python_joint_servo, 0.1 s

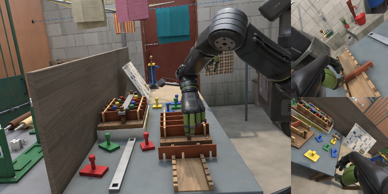R joints 98 109 -62 122 -82 85 -164, 301 -451 214, 0 0 -100, 100 0 0, 15, tips 15 32 124, 24 62 126, 6 62 126, -10 40 66, -22 39 60. L joints 132 29 -136 115 108 -98 166, 385 259 106, -2 6 -100, 19 -98 -6, 15, tips 15 -31 124, 24 -62 125, 7 -62 125, -10 -40 66, -21 -39 60. Torso joints 280. Base. Camera 304 1047 436, 27 -93 -24, -96 -26 -9
right.servo_j([1.703, 1.898, -1.085, 2.137, -1.438, 1.483, -2.867])
right.gripper.move(0.015)
right.move_thumb(0.015, 0.032, 0.124)
right.move_index(0.024, 0.062, 0.126)
right.move_middle(0.006, 0.062, 0.126)
right.move_ring(-0.010, 0.040, 0.066)
right.move_little(-0.022, 0.039, 0.060)
left.servo_j([2.308, 0.505, -2.367, 2.001, 1.885, -1.709, 2.891])
left.gripper.move(0.015)
left.move_thumb(0.015, -0.031, 0.124)
left.move_index(0.024, -0.062, 0.125)
left.move_middle(0.007, -0.062, 0.125)
left.move_ring(-0.010, -0.040, 0.066)
left.move_little(-0.021, -0.039, 0.060)
torso.move(0.280)
base.move(0.000, 0.000, 0.000)

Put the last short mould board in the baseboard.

right.servo_j([1.704, 1.898, -1.086, 2.137, -1.438, 1.483, -2.869])
right.move_ring(-0.010, 0.041, 0.066)
right.move_little(-0.021, 0.039, 0.060)
left.servo_j([2.266, 0.506, -2.389, 2.013, 1.845, -1.678, 2.922])
left.move_thumb(0.015, -0.031, 0.125)
left.move_little(-0.022, -0.040, 0.059)
